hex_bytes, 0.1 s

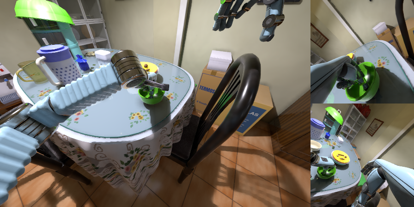R 186 29 283, 0 100 0, -18 0 98, 108, tips 16 23 126, 25 155 127, 7 155 127, -11 156 122, -28 156 103. L -16 294 392, 0 100 0, -20 0 -98, 9, tips 18 -65 127, 16 -111 127, 7 -70 81, -9 -63 70, -21 -62 61. Camera 334, 0 67 74, 100 0 0

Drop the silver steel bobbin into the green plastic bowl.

80080080080080080000080080080080080080080080080080080080080080080080380B74D800800800EE6800800800800800800800800800800800800800800800
